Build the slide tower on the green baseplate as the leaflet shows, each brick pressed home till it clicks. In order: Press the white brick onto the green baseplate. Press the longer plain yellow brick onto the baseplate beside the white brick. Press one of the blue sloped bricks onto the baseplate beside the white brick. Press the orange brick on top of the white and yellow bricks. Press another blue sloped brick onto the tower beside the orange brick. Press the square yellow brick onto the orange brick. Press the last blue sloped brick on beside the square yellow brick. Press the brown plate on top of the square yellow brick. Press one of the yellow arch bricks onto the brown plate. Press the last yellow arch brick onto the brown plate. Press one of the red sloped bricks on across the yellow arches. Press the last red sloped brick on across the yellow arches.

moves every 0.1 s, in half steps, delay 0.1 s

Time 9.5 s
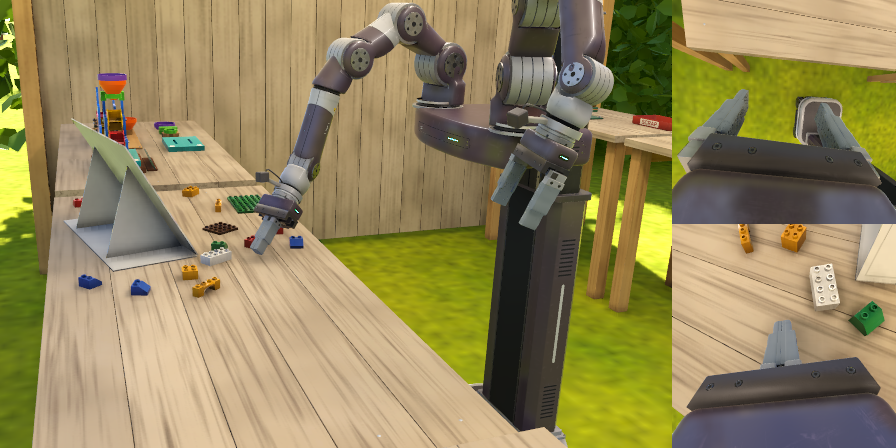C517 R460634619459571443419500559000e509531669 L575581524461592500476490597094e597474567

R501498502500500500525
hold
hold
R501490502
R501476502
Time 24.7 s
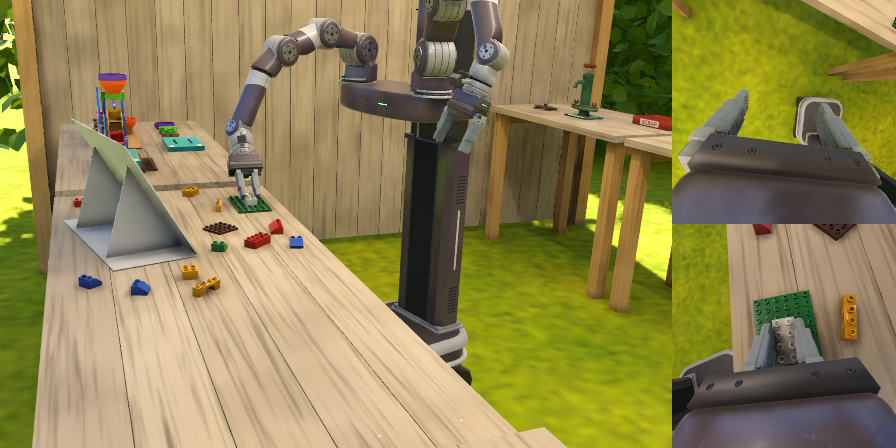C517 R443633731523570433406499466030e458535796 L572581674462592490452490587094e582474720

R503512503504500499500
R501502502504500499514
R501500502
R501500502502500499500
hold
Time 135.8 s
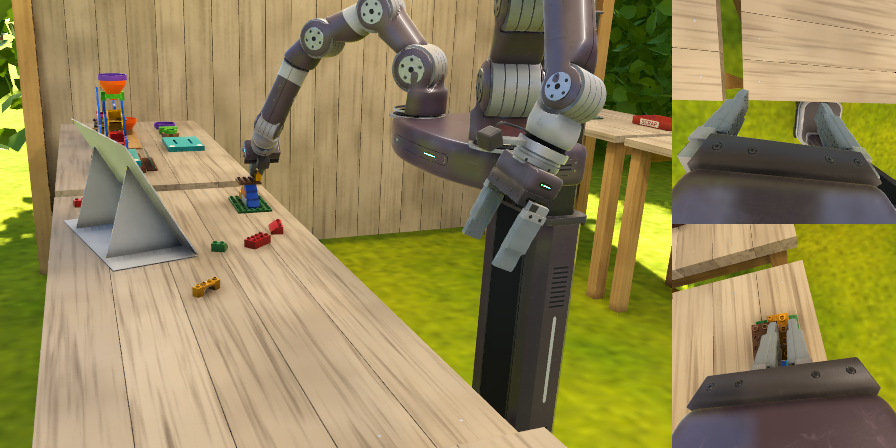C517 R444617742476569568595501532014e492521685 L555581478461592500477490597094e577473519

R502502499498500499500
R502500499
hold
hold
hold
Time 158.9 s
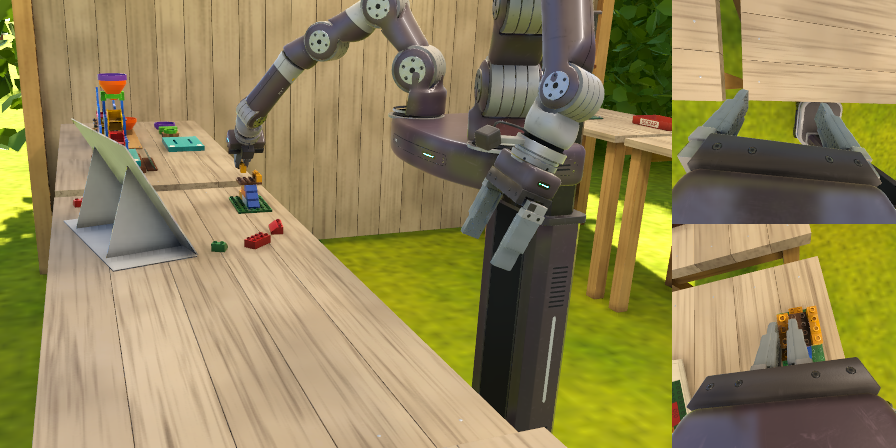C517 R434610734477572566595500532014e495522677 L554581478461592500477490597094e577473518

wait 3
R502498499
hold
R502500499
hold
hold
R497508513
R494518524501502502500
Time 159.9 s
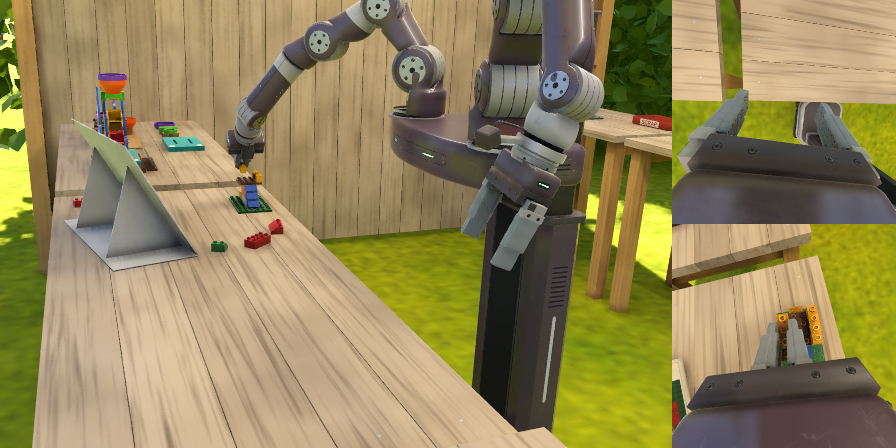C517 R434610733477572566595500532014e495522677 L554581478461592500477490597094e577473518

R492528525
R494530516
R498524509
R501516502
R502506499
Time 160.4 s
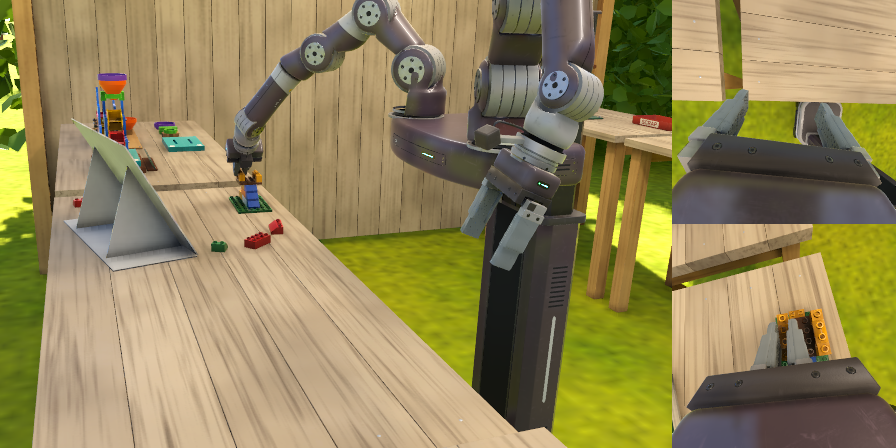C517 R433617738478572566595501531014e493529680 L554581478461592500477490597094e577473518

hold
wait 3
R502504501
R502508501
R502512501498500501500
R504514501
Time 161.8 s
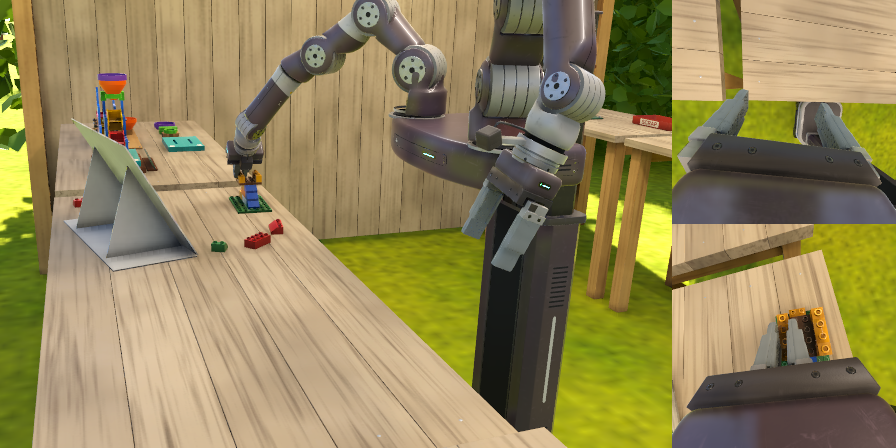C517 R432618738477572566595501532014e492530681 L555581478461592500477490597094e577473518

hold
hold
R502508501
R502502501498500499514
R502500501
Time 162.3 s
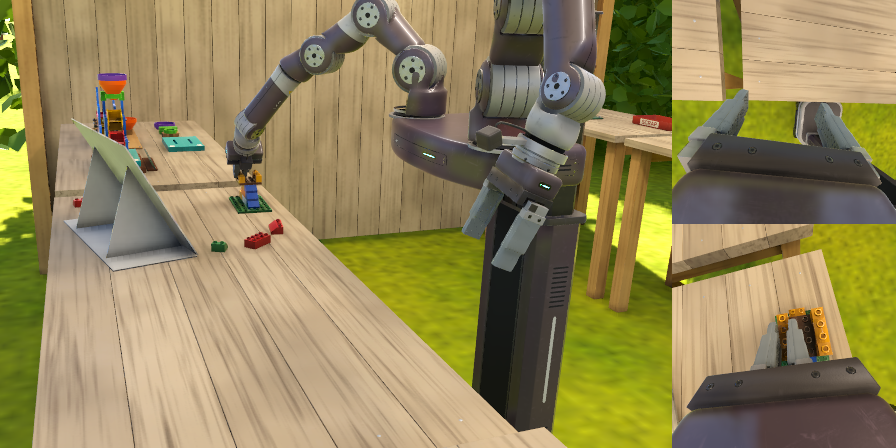C517 R432618738478572566595500532014e492530681 L555581478461592500477490597094e577473518

hold
hold
hold
R502498499
hold
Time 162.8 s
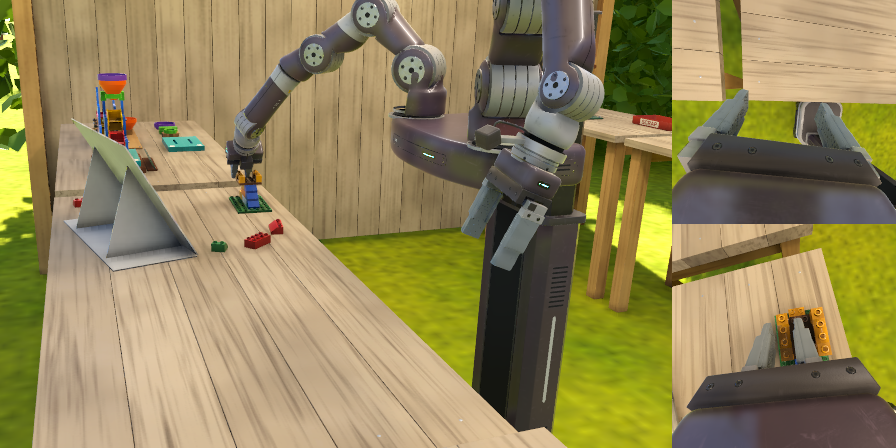C517 R433618738478573565595500532028e492529681 L554581478461592500477490597094e577473518

hold
R500480500
R499462498498500501500
R495448481491502496500
R492448461480504493540
R485464444471506491540
R483488436466506488540
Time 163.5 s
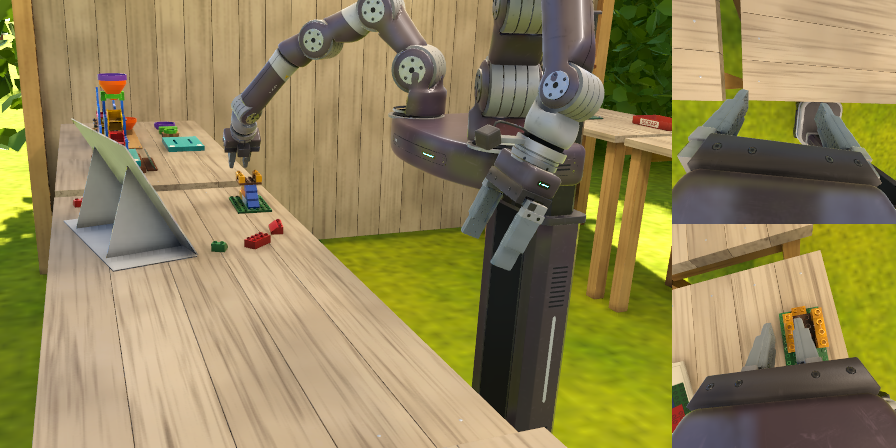C517 R431609734481578560595500530028e491519680 L554581478461592500477490597094e577473518

R485502444470504489530
R489502458478504494500
R496500476487502497500
hold
hold
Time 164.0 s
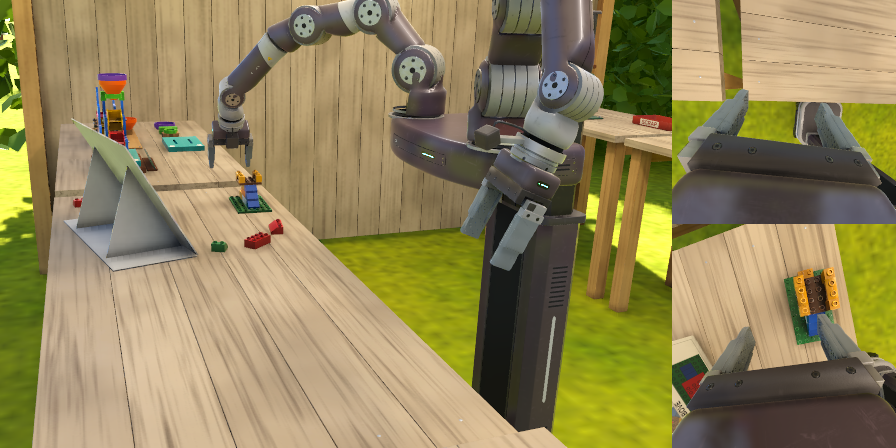C517 R428608722488590543596500527088e486513679 L554581478461592500477490597094e577473518

hold
hold
hold
B501498501
B505492504
R501500502 B510483508
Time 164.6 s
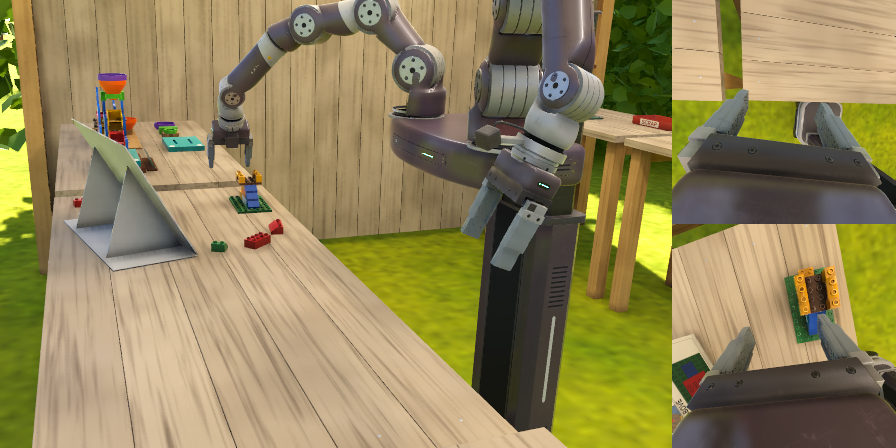C517 R428608721488590542596500527088e486513680 L554581478461592500477490597094e577473518

B515474513
B520465517
B525458521
B529452524
B531447527
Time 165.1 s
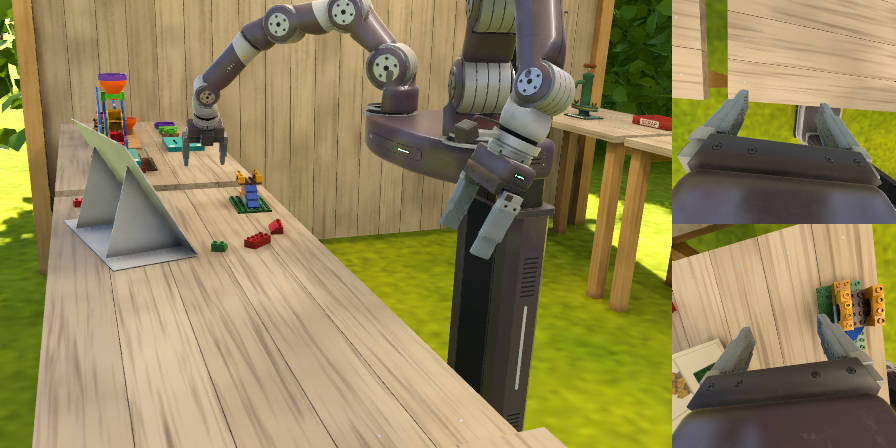C517 R407608725486590541595500533088e469513686 L548581490461592498471490595094e569472530

B534443529
B536441530
B536440530
B535441530
B535443529
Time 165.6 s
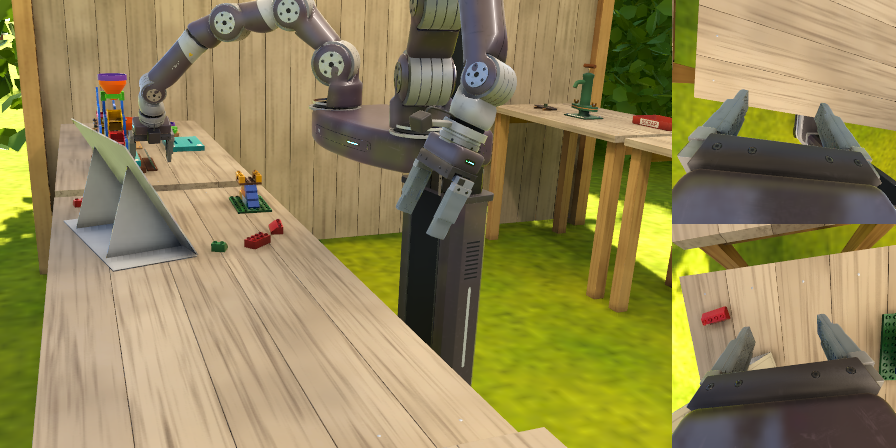C517 R372608729482590540591500541088e436513696 L535581508461592494462490592094e552473551

B533446527
B530450525
B526456522
B522463519
B517471515
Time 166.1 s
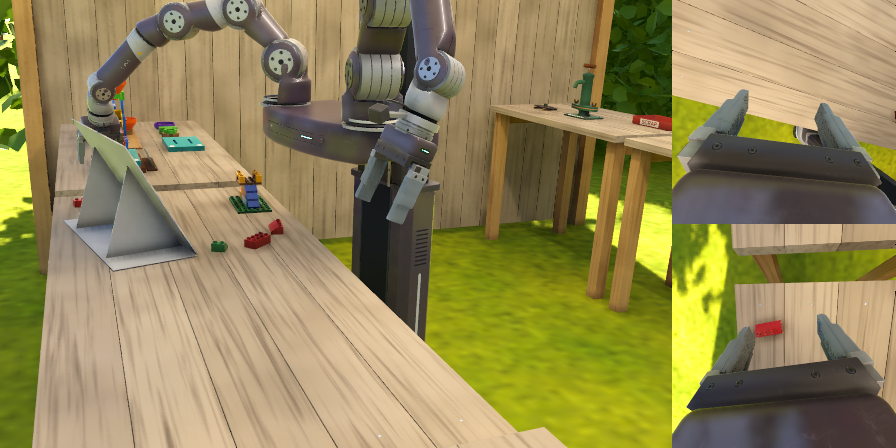C517 R334608729478590538586500551088e404513702 L519581526462592490453490588094e533473569

B512479511
B507488506
hold
hold
hold
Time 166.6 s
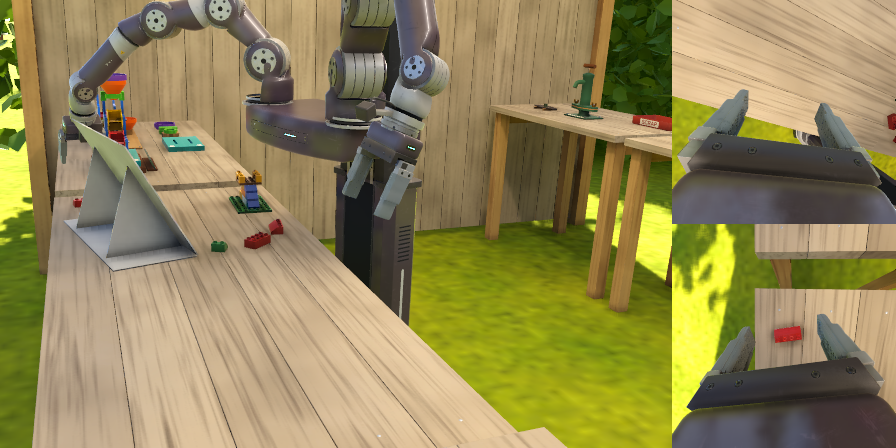C517 R325608728477590537585500553088e393513703 L515581530463592489451490586094e526473575

hold
hold
R504516491495500495500
R511532478488502493500
R514552469483504490500
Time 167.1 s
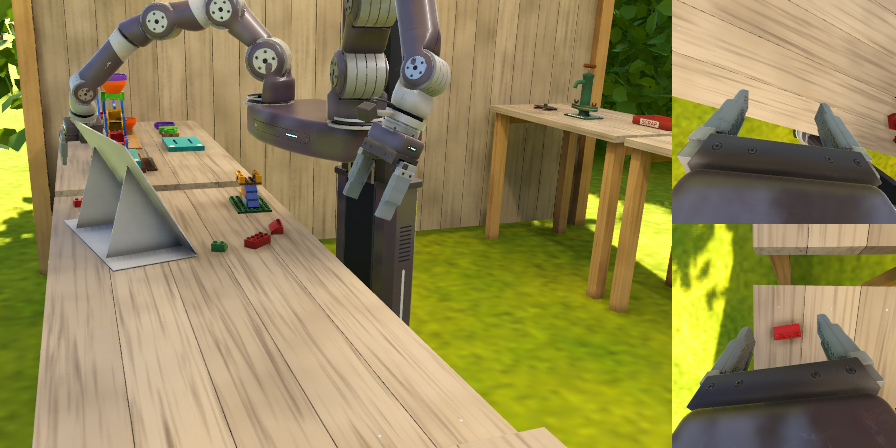C517 R326610726479591535585500553088e392514703 L515581529463592489451490586094e526473575

R515562471483504490500
R506556484488502493500
R499540498493500498500
R499522504496500499500
hold
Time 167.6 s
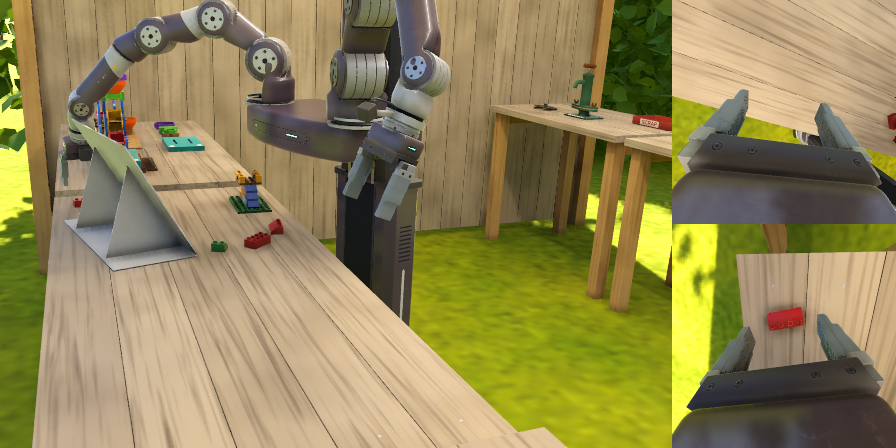C517 R327623721485595526586499551088e388522704 L515581529463592489451490586094e526473575

hold
hold
R502498499
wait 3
R495514512
R491532521
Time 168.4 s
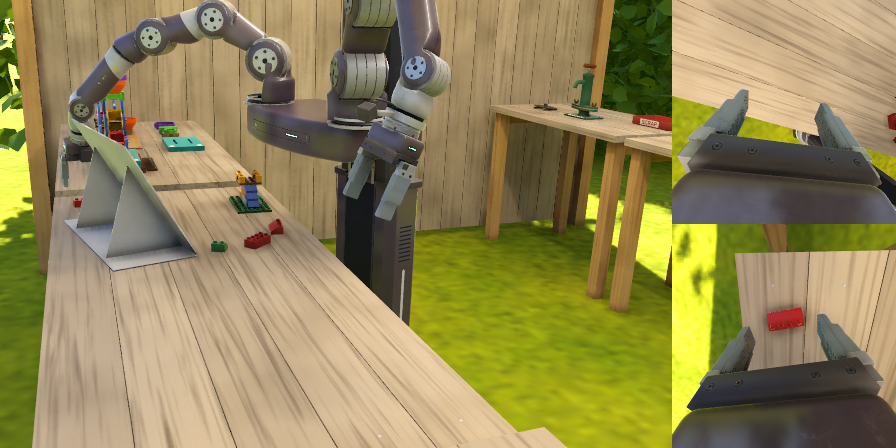C517 R327624721485596525586500551088e388523704 L515581529463592489451490586094e526473575

R491546519
R495548512501500502500
R500542506
R501532502
R500516500
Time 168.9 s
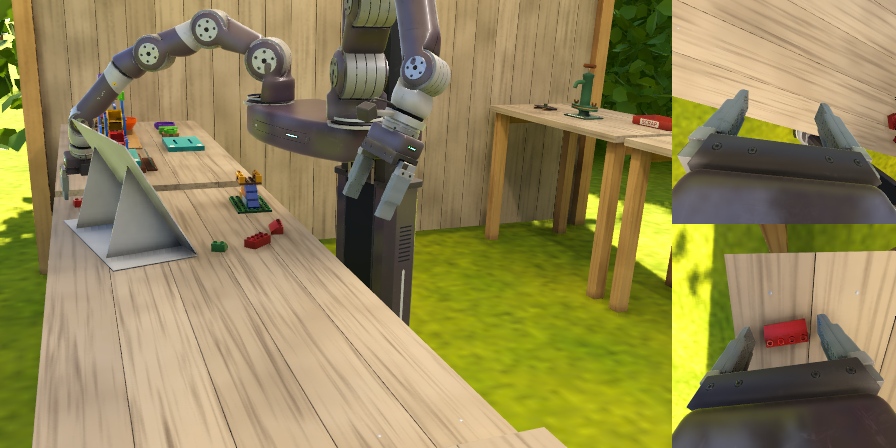C517 R325635725485596525586500551088e386534706 L515581530463592489451490586094e526473575

hold
hold
R502498501
R502498501500500500460
R502498501500500500460
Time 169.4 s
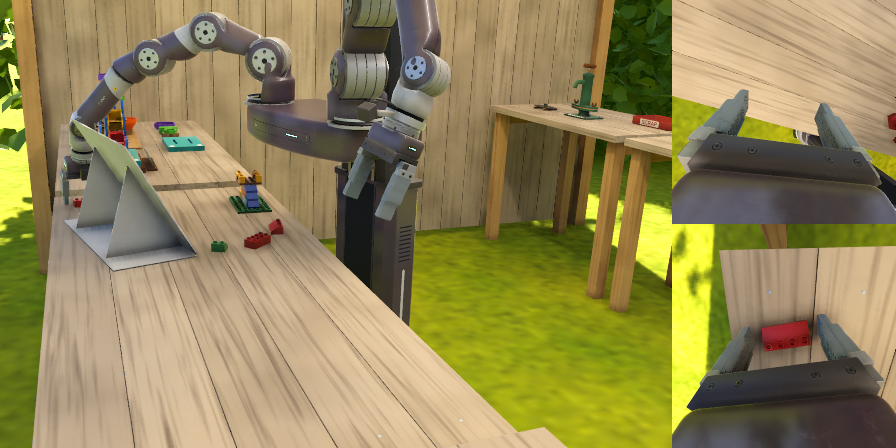C517 R325637725485596525586500551083e386536706 L515581529463592489451490586094e526473575

R502498501500500500460
R501498502500500500490
R500498500500500500490
R502498499500500500490
hold
hold
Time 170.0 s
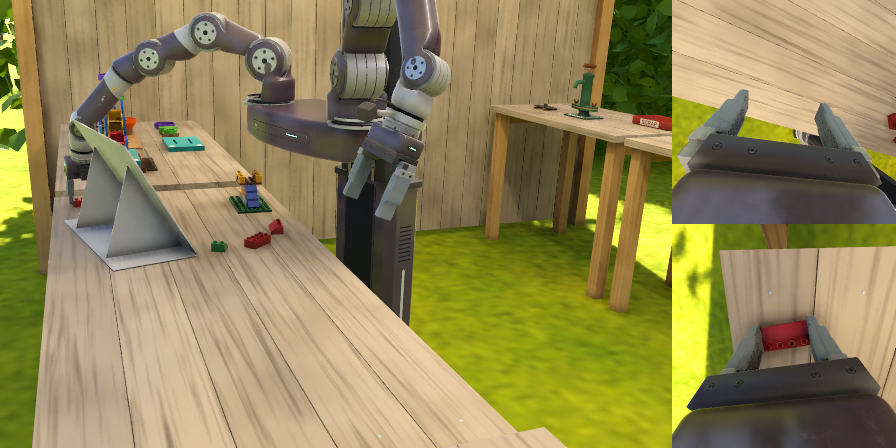C517 R325637725485596525586500551062e386536706 L515581529463592489451490586094e526473575

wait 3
R501484502
R501466502
R501448502
R502442501
R502448499
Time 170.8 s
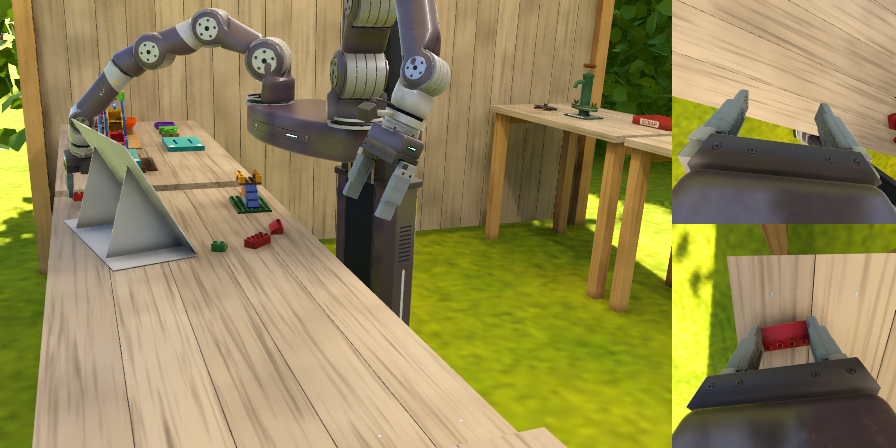C517 R325631725485596525586500551062e386531706 L515581529463592489451490586094e526473575

R502462499
R501480502
hold
hold
R502498499
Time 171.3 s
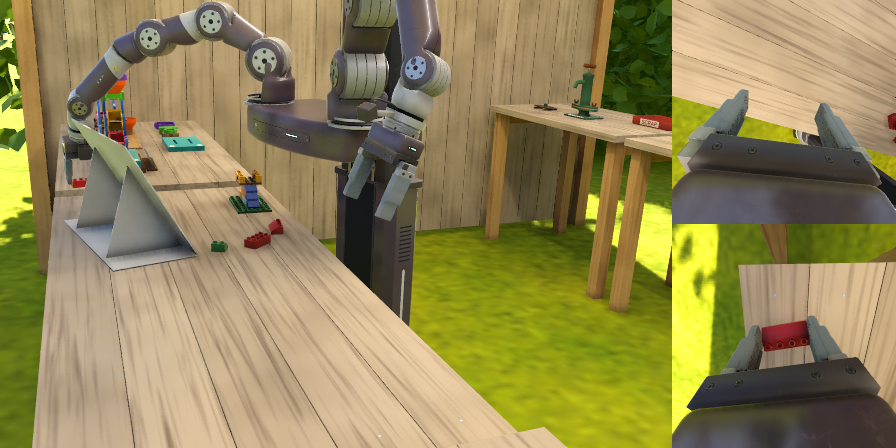C517 R325623725485596525586500551062e387524706 L515581529463592489451490586094e526473575

R502498499
hold
hold
B498500500
B492501500
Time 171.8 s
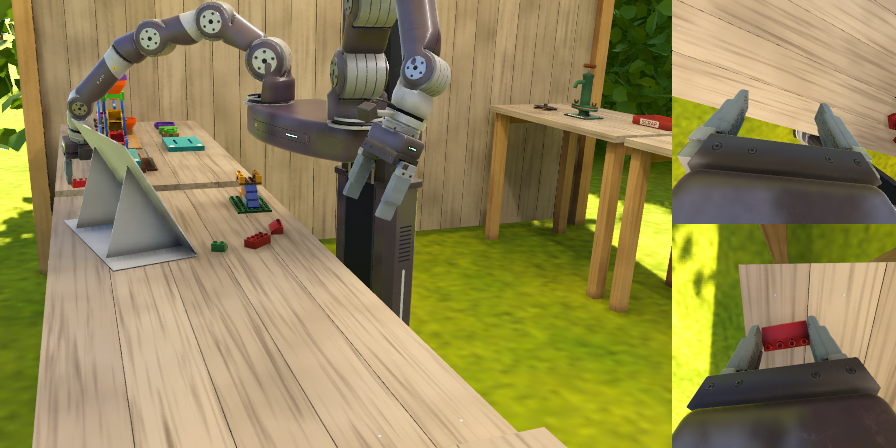C517 R325623725485596525586500551062e387524706 L515581529463592489451490586094e526473575

B482503500
B472504500
B463505500
B455506500
B448507500
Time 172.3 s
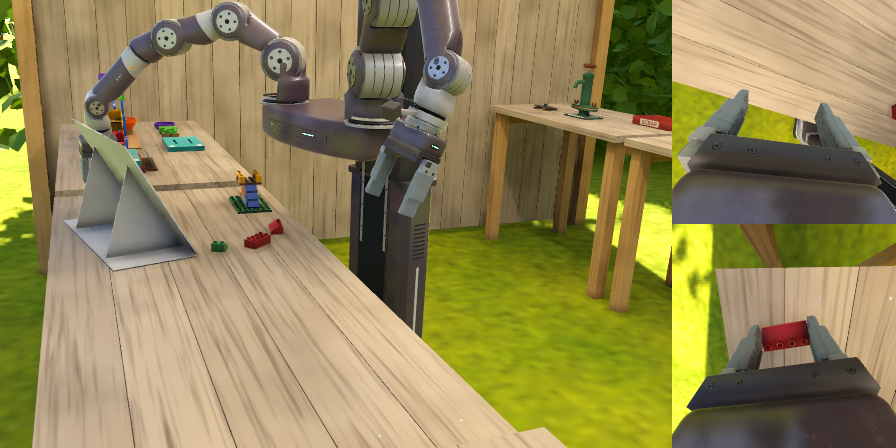C517 R337623731485596525586500551062e397523711 L527581536463592489451490586094e536472580

B442508500
B437508500
B433509499
B430509499
B429510500
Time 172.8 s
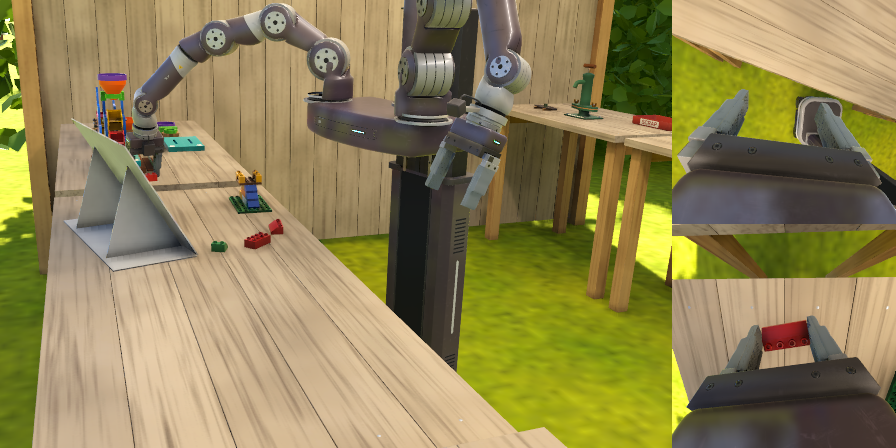C517 R363623744485596525586500551062e425524726 L553581549463592489451490586094e564473594

B430509500
B431509500
B434509500
B438509500
B443508500
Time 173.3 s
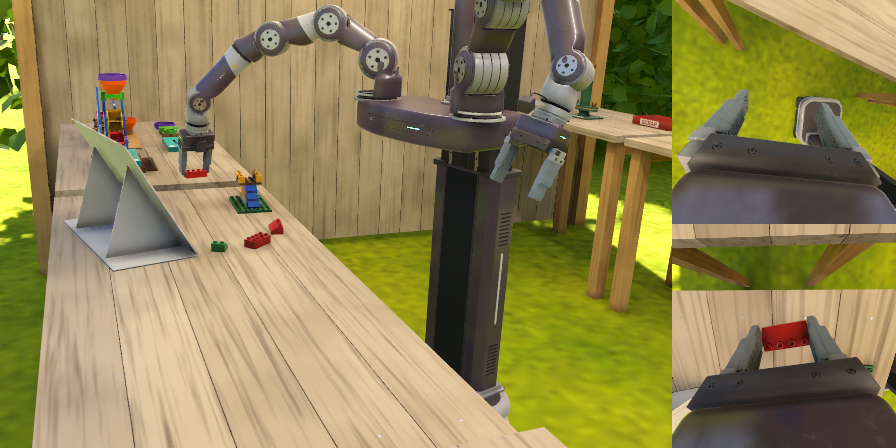C517 R399623763485596525586500551062e457524743 L589581568462592489451490587094e596473611

B449507500
B457506500
B466504499
B475503500
B484502500
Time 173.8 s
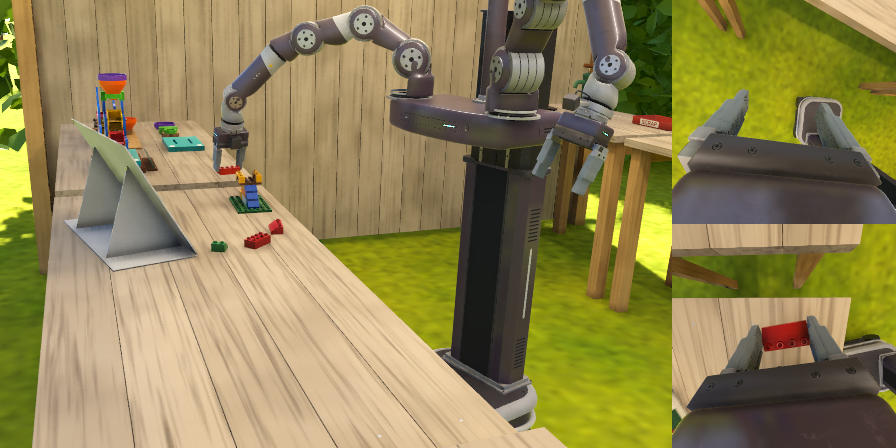C517 R420622774485596525586500551062e480524755 L610581578462592489451490587094e619473623

hold
hold
hold
hold
hold
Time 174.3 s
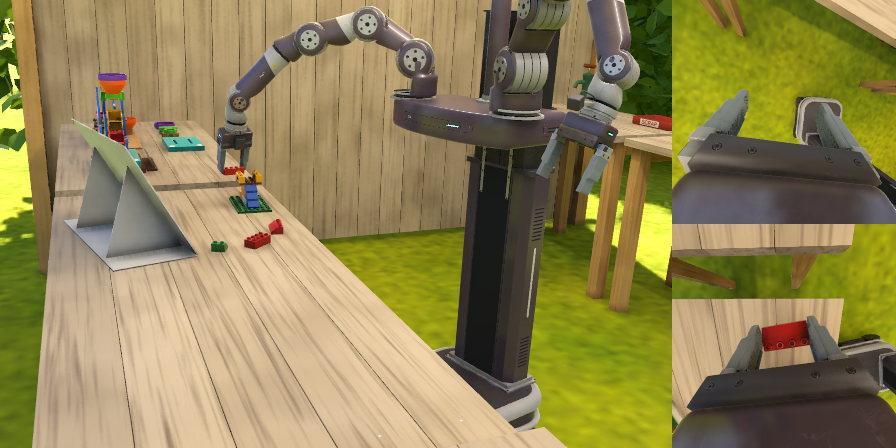C517 R422623775485596525586500551062e483524756 L611581579463592489451490587094e622473625

hold
hold
hold
hold
R506482492500502500500
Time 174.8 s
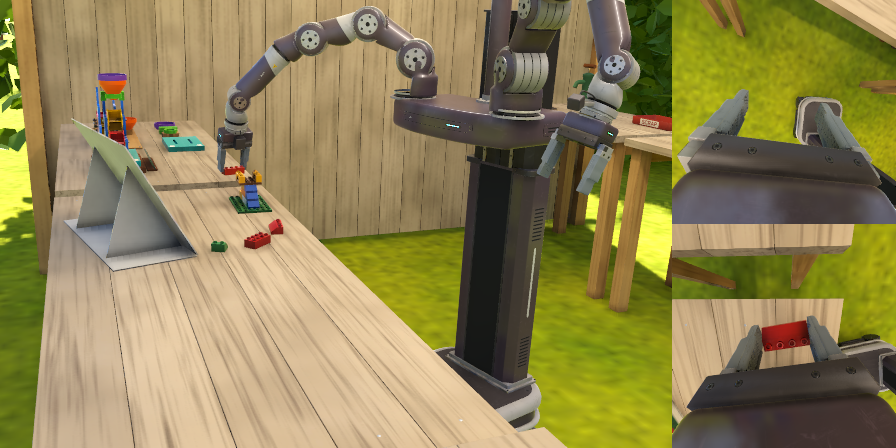C517 R422623775485596525586500551062e483524756 L611581579463592489451490587094e622473625

R513464480500504500500
R519444464500506500500
R526436450500508500500
R533434437500510500500
R538438432499512498500
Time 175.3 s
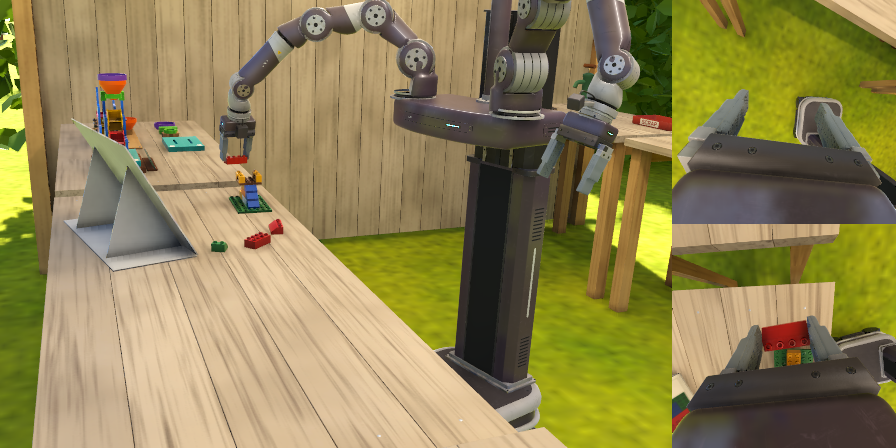C517 R426611766485595526588501547062e487514752 L611581579463592489451490587094e622473625

R540446425499514498500
R541456421499514498500
R541480423499514498500
R538504434499514498500
R525522460
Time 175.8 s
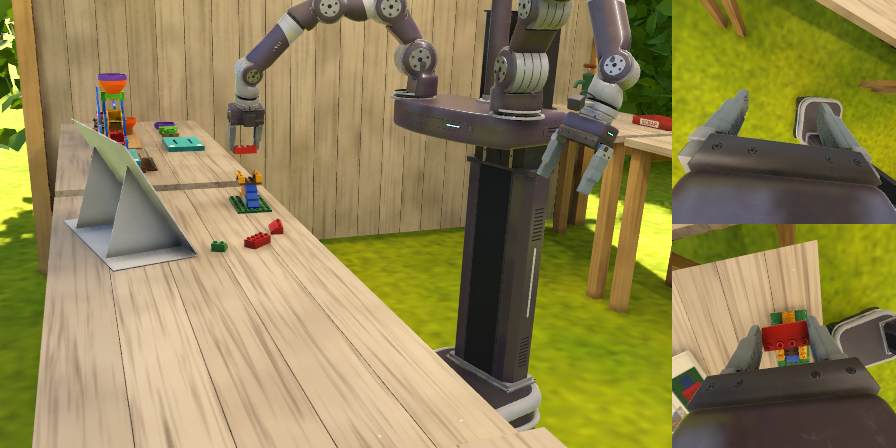C517 R436602747489595528593500536062e494502741 L612581579463592489451490587094e622473625

R509530487498504499500
R502524501
hold
hold
hold
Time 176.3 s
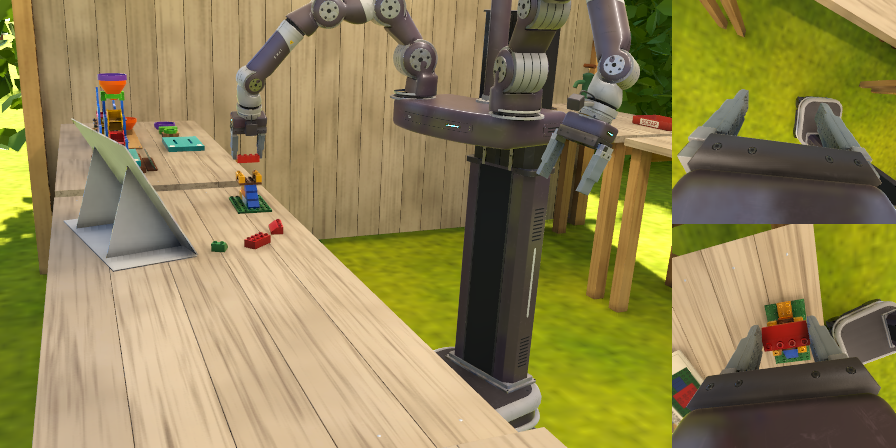C517 R438607744491596528595500533062e493505738 L611581579463592489451490587094e622473625

hold
hold
hold
R500510500500502500500
R500520500501504502500
R500526500
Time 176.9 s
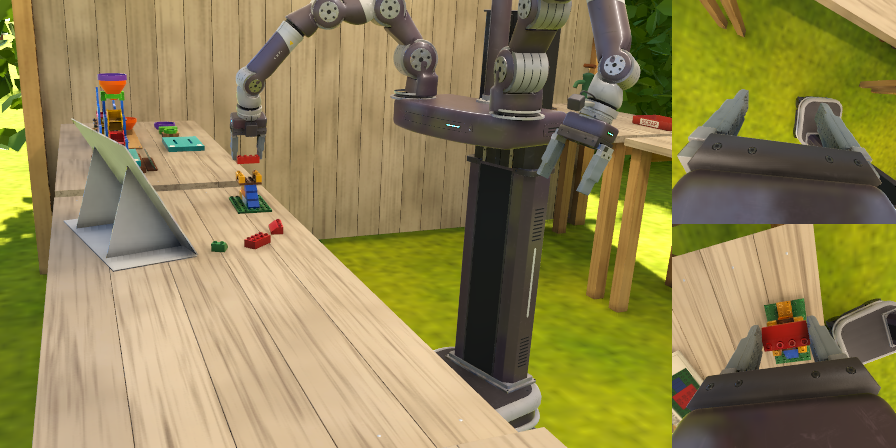C517 R438608743491596528595499532062e493505738 L612581579462592489451490587094e622473625

R502524501
R502520501498500501500
R501514502
R501506502
hold
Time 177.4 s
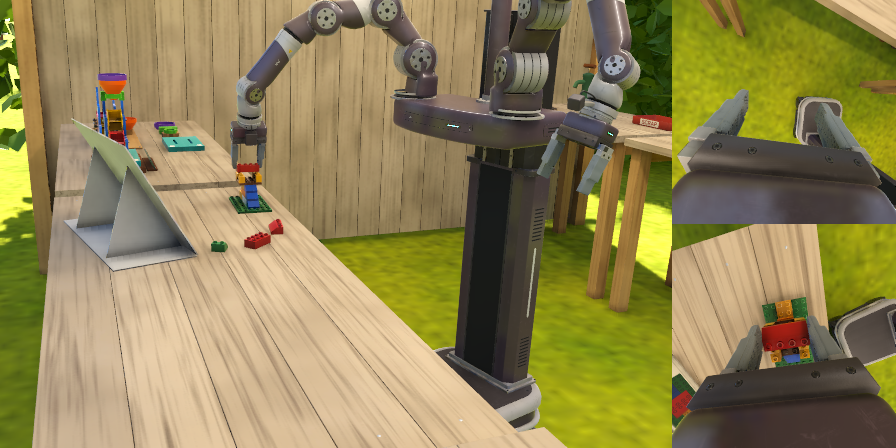C517 R438613743491596528595500531062e491510737 L612581579462592489451490587094e622473625

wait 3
R501498502
hold
R501496502
R501496504
R501500504
hold
hold
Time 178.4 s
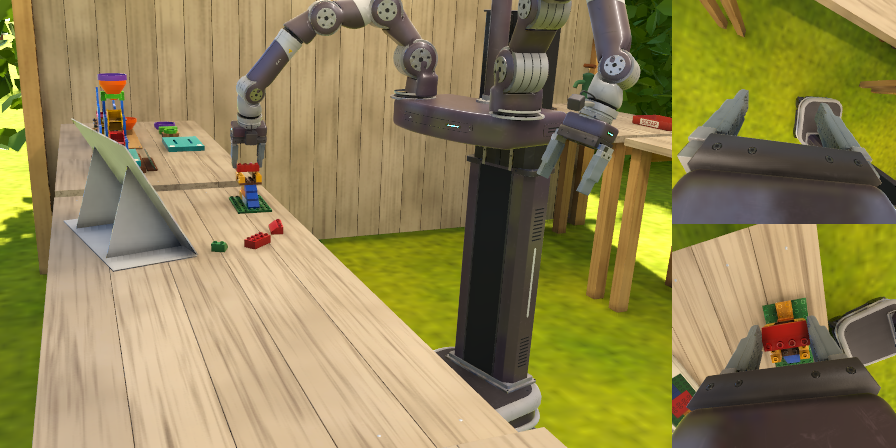C517 R438613744490596528595500531062e491509738 L612581579462592489451490587094e622473625

hold
R502500501
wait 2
R502504501
R502510501
R502514501
R503518503
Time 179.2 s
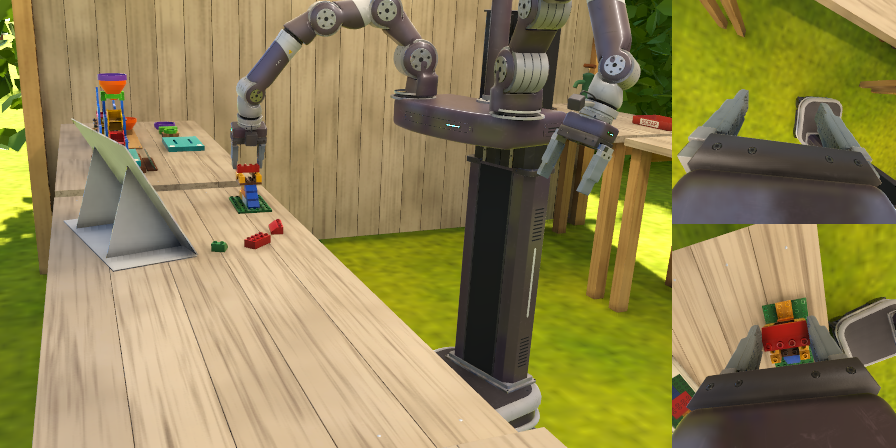C517 R438614744490596528595501531062e491510737 L612581579462592489451490587094e622473625

hold
hold
hold
R502506501
R502502501500500500514
R501500502
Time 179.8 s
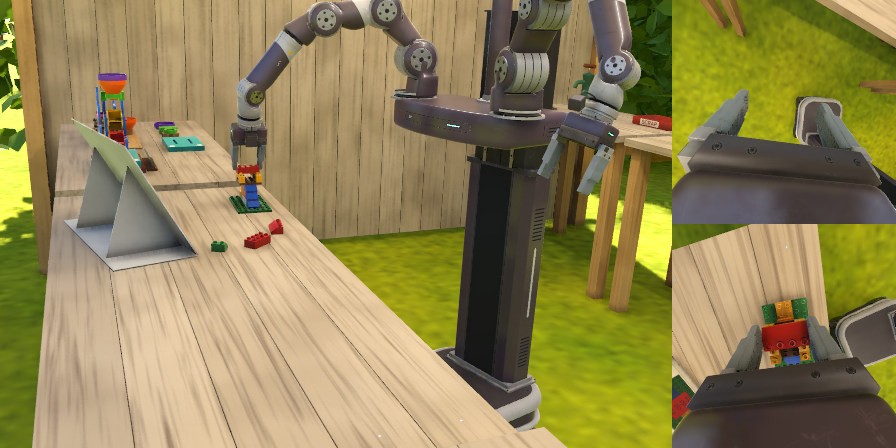C517 R438614744490596528595501531062e491511737 L612581579462592489451490587094e622473624

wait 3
R502498501
hold
hold
R501476502
R503456497500498500500
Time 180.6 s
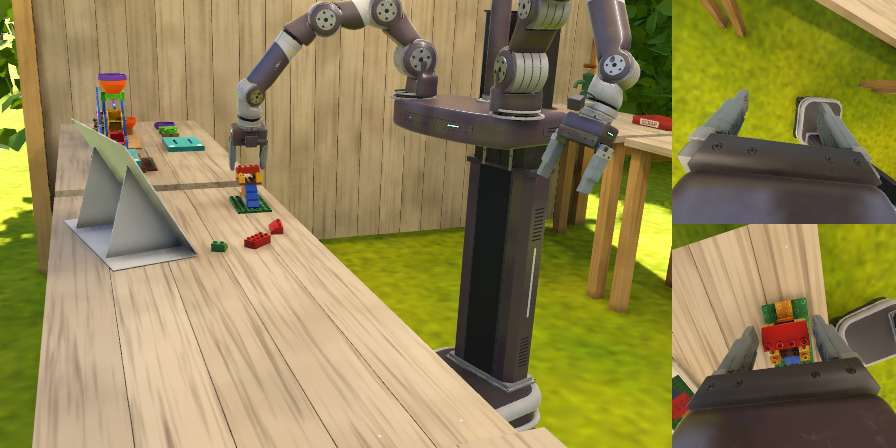C517 R438615744490596528595501531076e491510737 L612581579463592489451490587094e622473625

R513450478504484501500
R523458454509470504511
R530480436512458505500
R536504426512454507500
R537516422512452507500
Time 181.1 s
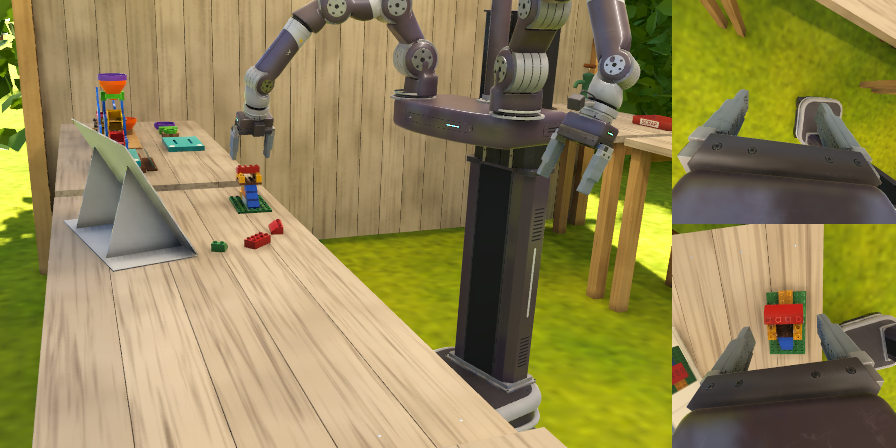C517 R442605735482594530587501549087e498502732 L612581579463592489451490587094e622473625

R535516422513450509500
R535516422511450510500
R537516422509450512500
R536516420507450512500e553520473 Le500498500
R536514420506450513500
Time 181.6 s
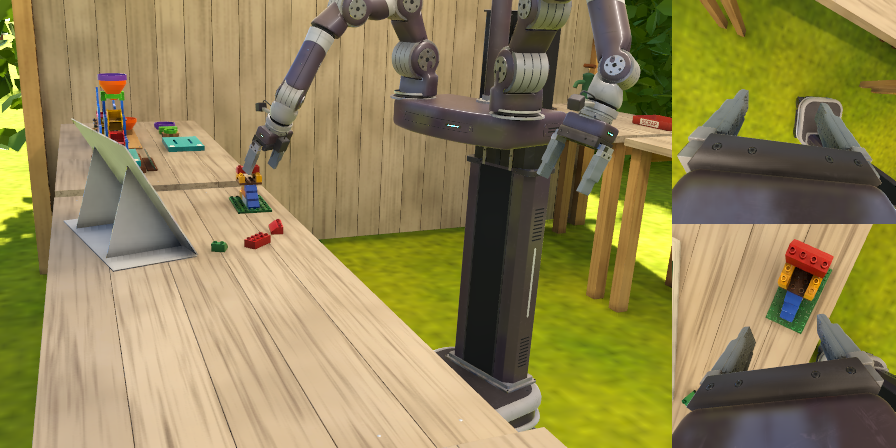C517 R451609716463588529561500579087e509504720 L612581579463592489451490587094e622473625

R536516420504450514500
R536516418504450514500
R536516418502450514500
R536514418500450515500e535524482
R534518418500452515500e524520475
